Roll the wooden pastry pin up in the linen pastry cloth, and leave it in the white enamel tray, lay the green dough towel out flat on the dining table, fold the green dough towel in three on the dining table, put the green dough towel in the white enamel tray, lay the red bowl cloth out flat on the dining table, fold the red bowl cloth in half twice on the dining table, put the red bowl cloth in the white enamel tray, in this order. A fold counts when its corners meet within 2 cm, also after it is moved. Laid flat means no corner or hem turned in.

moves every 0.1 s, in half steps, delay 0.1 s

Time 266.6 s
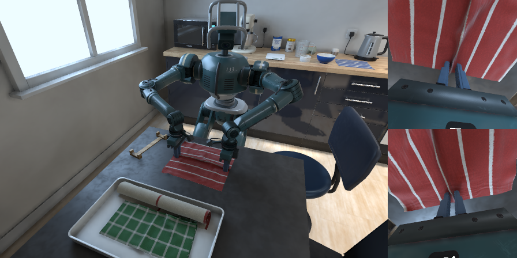C532 R478674466500600500461500408008e436610527 L536675442500600500539500592012e599587466

R497500496 L499498497
R498498499 L499496497500500500495
R500494500 L498492499
hold
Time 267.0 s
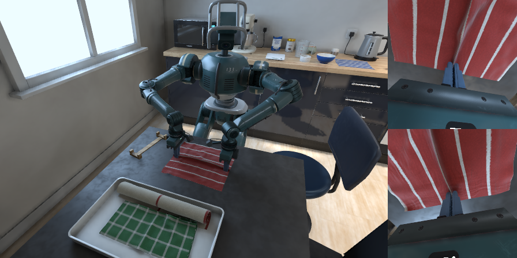C532 R477674465500600500461500408003e436610527 L536675441500600500539500592002e599587466

L500496500
hold
hold
R501488503 L501488503
R502472505 L502472505
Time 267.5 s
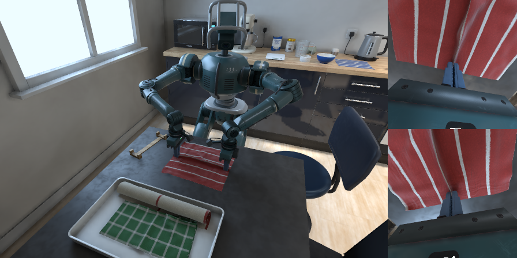C532 R477673465500600500461500408003e436610527 L536674441500600500539500592002e599587466

R505444512501500498500 L503446511
R508424520 L506424514502500501500
R512410529504500493500 L509410525507500504500
R516406538507500488500 L514406537513498505500
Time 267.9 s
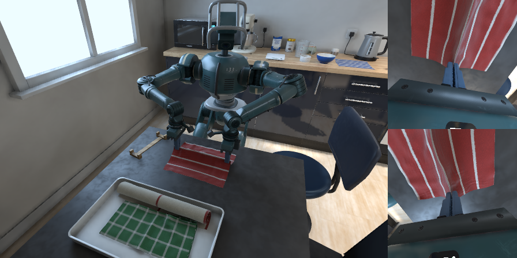C532 R479660468501600500461500408003e434605528 L537662443499600501539500592002e602582467

R519406546508502481500 L518408548519498508500e544464519
R522408552510502478500 L519410553523498508500
R522418557510502476500 L522420561525498509500
R525430563512500477500 L525432568525498509500
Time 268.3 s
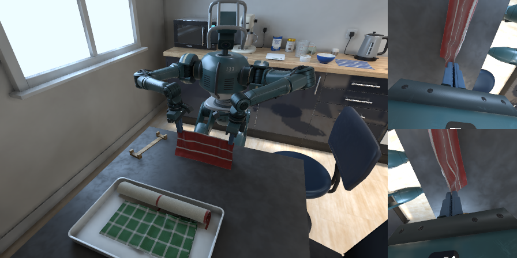C532 R482641478514599505461511409003e429599533 L540642454494599514538489592002e612575471

R529452574513500480500 L529454577522498505500
R532470585512502482500 L533472588521496502500e550498522
R536488594513502484500 L535488596521496502500e549502524
R539498598515502485500 L537498601521496502500
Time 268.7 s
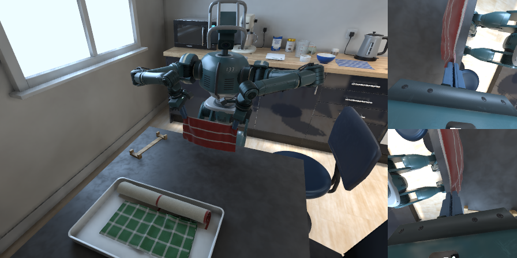C532 R488632495528595513463523410003e424597539 L547633470490595529537477590002e623573476

R539506598514500487500 L538506599518498500500
R538514595510500490500e479514534 L537514597516498500500
R534528586506500492500e482512534 L532530585
R530544572 L528546571504500500500
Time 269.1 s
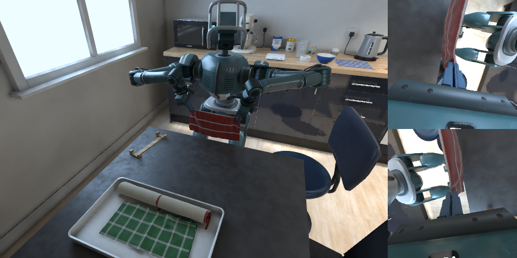C532 R496634515535591520465533412003e419601547 L554635491488591539535467588002e634576481

R519562549 L518564548
R509576525 L509576525
R502582505 L502582505
R498582492502500501500 L498580492e482524483
